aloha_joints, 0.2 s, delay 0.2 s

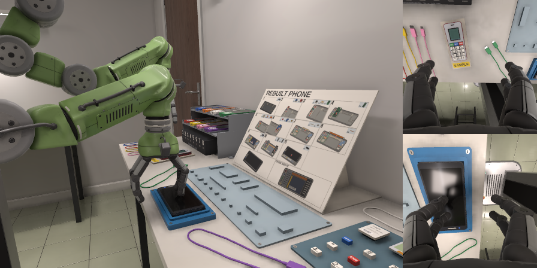R joints -22 -38 49 95 127 140 -32, 316 -94 48, -5 0 -100, -100 -1 5, 79, tips 19 -48 147, 18 47 147, -18 47 147, -18 -48 147. L joints 15 -31 86 61 66 -155 141, 431 289 173, 0 0 -100, 0 -100 0, 126, tips 18 74 147, 18 -74 147, -18 -74 147, -18 74 147. Torso joints 733. Base. Camera 207 -693 303, 34 92 -19, 93 -36 -5
[0.255, -0.541, 1.493, 1.062, 1.150, -2.702, 2.466, 1.00, 0.018, 0.074, 0.147, 0.018, -0.074, 0.147, -0.018, -0.074, 0.147, -0.018, 0.074, 0.147, -0.390, -0.659, 0.861, 1.652, 2.221, 2.446, -0.554, 0.63, 0.019, -0.048, 0.147, 0.018, 0.047, 0.147, -0.018, 0.047, 0.147, -0.018, -0.048, 0.147, 0.733, 0.000, 0.000, 0.000]

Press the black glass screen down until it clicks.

[0.255, -0.539, 1.492, 1.061, 1.149, -2.701, 2.465, 1.00, 0.018, 0.074, 0.147, 0.018, -0.074, 0.147, -0.018, -0.074, 0.147, -0.018, 0.074, 0.147, -0.385, -0.631, 0.836, 1.617, 2.238, 2.434, -0.547, 0.63, 0.019, -0.048, 0.147, 0.018, 0.047, 0.147, -0.018, 0.047, 0.147, -0.018, -0.048, 0.147, 0.733, 0.000, 0.000, 0.000]
